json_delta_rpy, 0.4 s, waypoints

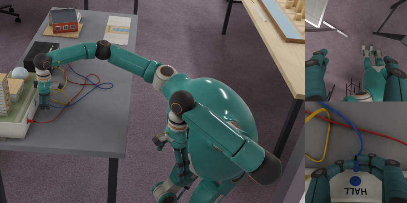R 587 -434 913, -1 -1 -100, 41 91 -1, 4, tips 0 -11 128, 12 9 130, -12 11 130. L 370 277 1121, 0 0 -100, 0 -100 0, 126, tips 0 75 145, 12 -74 147, -12 -74 147. Base. Camera 899 954 1951, -44 -69 -58, -87 48 10

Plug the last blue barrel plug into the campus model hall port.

{"right": {"position": {"x": 18.0, "y": -10.9, "z": 0.0}, "rotation": {"roll": 0.0, "pitch": 0.0, "yaw": -1.5}, "grip": 0.00, "thumb": {"thumb_x": 0.0, "thumb_y": 21.0, "thumb_z": -16.1}, "index": {"index_x": 0.0, "index_y": -18.9, "index_z": -12.5}, "middle": {"middle_x": 0.0, "middle_y": -19.8, "middle_z": -12.2}}, "left": {"position": {"x": 0.0, "y": 0.1, "z": -0.1}}}
